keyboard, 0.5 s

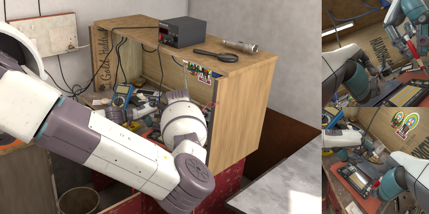R 81 735 1163, -4 100 9, 28 -7 96, 0, tips 22 44 153, 24 70 155, 9 56 79. L 44 764 1284, 73 65 21, -57 75 -34, 0, tips 24 -45 133, 27 -72 136, 9 -54 92. Base. Camera 1592, 1 47 88, 100 -3 0

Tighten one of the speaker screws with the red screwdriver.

R> a2 s1 e42
